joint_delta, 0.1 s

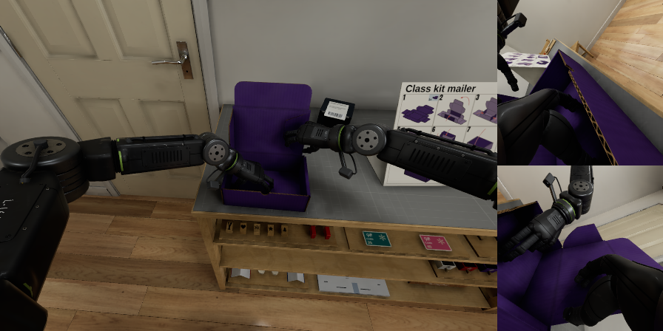R joints 83 46 -95 94 108 -18 -55, 609 -81 124, 51 24 -82, 15 92 37, 40, tips 12 13 105, 20 65 105, 5 66 106, -9 34 55, -18 33 50. L joints 80 34 -100 90 100 -37 -45, 533 37 13, 19 -2 -98, -3 100 -3, 81, tips 12 11 102, 20 -86 105, 5 -90 105, -9 -34 55, -18 -32 50. Torso joints 679. Base. Head 6 46. Camera 130 8 530, 69 7 -72, 11 -99 0

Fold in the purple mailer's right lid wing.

R521549484567484490543501t500500500i501500501m500503501r500500499l500500500 L490495496489498503492490t504497500i502511502m500500500r500500500l500500500 T499 B500500500
